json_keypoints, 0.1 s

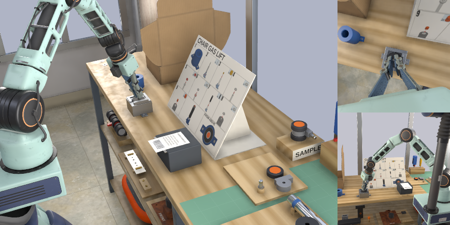R 470 454 858, 32 16 -93, 45 -89 0, 6. Base. Camera 45 -1159 1668, 28 83 -48, 93 -36 -8
{"arm": {"points": [431.6, 434.7, 970.1, 463.6, 466.0, 858.0, 475.5, 442.4, 857.9]}, "base": [0.0, 0.0, 0.000]}

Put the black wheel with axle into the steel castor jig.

{"arm": {"points": [431.8, 434.8, 966.6, 465.3, 463.2, 854.5, 474.4, 445.4, 854.5]}, "base": [-0.1, -0.2, 0.000]}
